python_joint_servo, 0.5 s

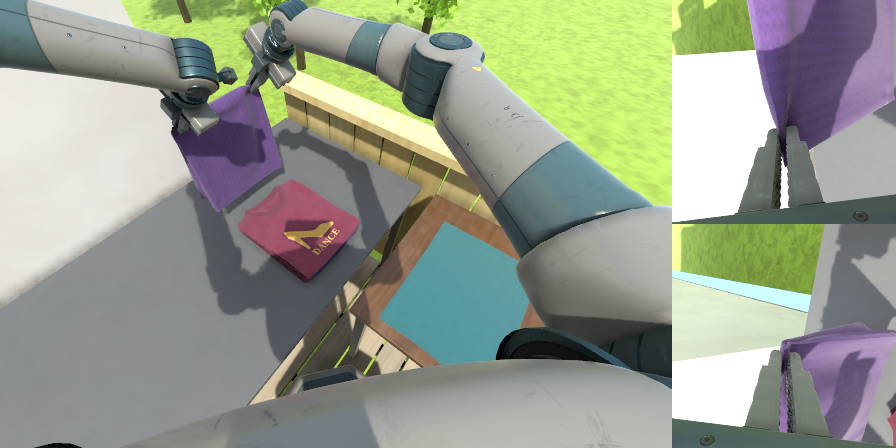R joints 89 7 -90 48 88 -44 -89, 917 58 1199, 54 46 -71, -54 -46 -71, 7. L joints 112 22 -126 96 65 -79 29, 764 237 1198, 54 46 -71, -54 -46 -71, 7. Torso joints 884. Base. Head -12 55. Camera 126 -14 1599, 56 -12 -82, -21 -98 0
right.servo_j([1.548, 0.123, -1.569, 0.846, 1.535, -0.764, -1.546])
right.gripper.move(0.007)
left.servo_j([1.948, 0.382, -2.197, 1.678, 1.133, -1.383, 0.512])
left.gripper.move(0.007)
torso.move(0.884)
base.move(0.000, 0.000, 0.000)
head.move(-0.211, 0.962)

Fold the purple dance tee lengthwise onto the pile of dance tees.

right.servo_j([1.533, 0.098, -1.555, 0.789, 1.549, -0.760, -1.591])
right.gripper.move(0.006)
left.servo_j([1.933, 0.380, -2.201, 1.658, 1.120, -1.371, 0.505])
left.gripper.move(0.004)
head.move(-0.213, 0.960)
